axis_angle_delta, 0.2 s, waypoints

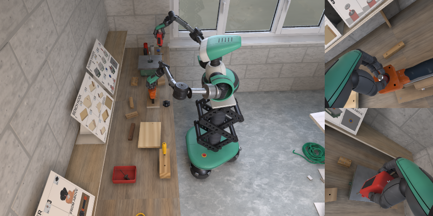R 459 -412 1214, 0 -1 -100, 95 -31 1, 35, tips 18 21 124, 21 72 126, 5 71 125, -12 67 121, -28 68 109. L 539 -41 976, 0 -3 -100, -99 -13 1, 12, tips 15 -32 125, 24 -59 125, 6 -59 125, -10 -43 56, -22 -41 51. Base. Camera 472 1571 2256, -1 -73 -69, -100 3 -3

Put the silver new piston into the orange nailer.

right position: 0.0 0.0 0.1; gripper: 2.1; thumb: 0.2 4.1 -1.6; index: -0.1 -2.3 -0.7; middle: 0.0 -1.3 -0.5; ring: 0.1 -0.5 -0.2; little: 0.0 0.0 0.0
left position: 0.0 0.0 0.0; rotation: -0.67 -0.48 -0.57 0.1; gripper: 1.9; thumb: 0.0 0.4 -0.1; index: 0.0 -0.6 0.0; middle: 0.0 -0.5 0.0; ring: 0.0 0.0 0.2; little: 0.1 0.1 0.1
base: 0.0 0.0 0.0
